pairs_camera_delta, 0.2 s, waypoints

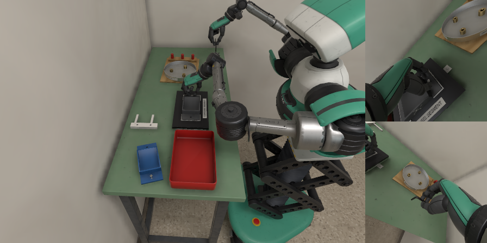R 181 -432 1164, 1 71 71, -100 -4 5, 0, tips 15 39 124, 24 53 125, 6 53 125, -10 43 56, -22 41 51. L 47 -140 1045, 2 70 71, 95 21 -24, 15, tips 15 -33 124, 23 -63 125, 6 -63 125, -10 -40 66, -22 -39 59. Base. Camera 695, -2 -71 -71

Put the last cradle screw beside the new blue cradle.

R: position x=+0 y=+0 z=+0 rotation rx=+0.1 ry=-0.1 rz=-0.1 thumb thumb_x=+1 thumb_y=+16 thumb_z=-6 index index_x=-2 index_y=-8 index_z=-3 middle middle_x=-1 middle_y=-8 middle_z=-4 ring ring_x=+0 ring_y=+0 ring_z=+0 little little_x=+0 little_y=+0 little_z=+0 | L: position x=+0 y=+6 z=+6 grip=+1 thumb thumb_x=+0 thumb_y=+2 thumb_z=+0 index index_x=+0 index_y=+0 index_z=+0 middle middle_x=+0 middle_y=+0 middle_z=+1 ring ring_x=+0 ring_y=+0 ring_z=+1 little little_x=+1 little_y=-1 little_z=+0 | base forward=+0 left=+0 turn_left=+0.0
